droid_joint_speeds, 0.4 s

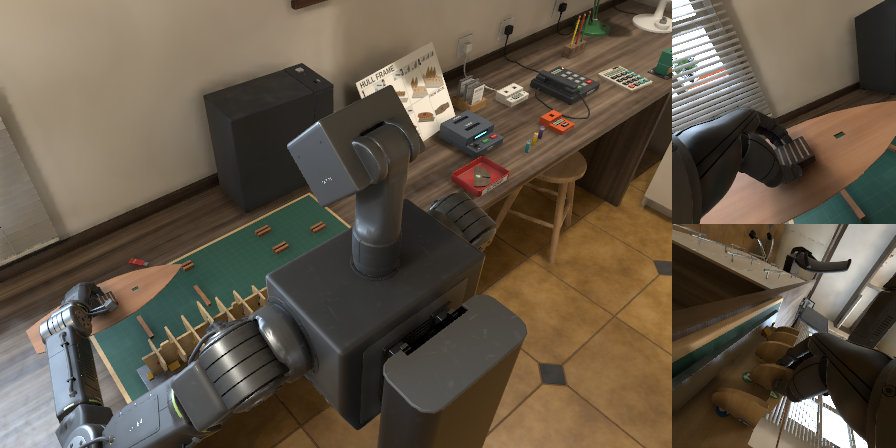R joints 16 15 -66 95 -30 -23 -25, 447 107 101, 93 12 -35, -14 99 -3, 0, tips 13 32 104, 21 45 105, 4 44 105, -8 36 47, -19 35 43. L joints 25 44 -26 82 66 -34 7, 620 290 172, 26 -42 -87, -96 1 -29, 28, tips 13 -18 105, 20 -59 105, 5 -59 105, -8 -36 47, -18 -35 42. Torso joints 807. Base. Camera -317 370 1135, 57 -46 -68, -63 -78 0

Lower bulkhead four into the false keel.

[-0.05, -0.04, 0.05, -0.10, -0.08, 0.09, 0.02, 1.00, 0.000, 0.000, 0.000, 0.000, 0.000, 0.000, 0.000, 0.000, 0.000, 0.000, 0.000, 0.000, 0.000, 0.000, 0.000, 0.00, 0.00, 0.00, 0.00, 0.00, 0.00, 0.00, 0.83, 0.000, 0.000, 0.000, 0.000, 0.000, 0.000, 0.000, 0.000, 0.000, 0.000, 0.000, 0.000, 0.000, 0.000, 0.000, 0.000, 0.000, 0.000, 0.000]
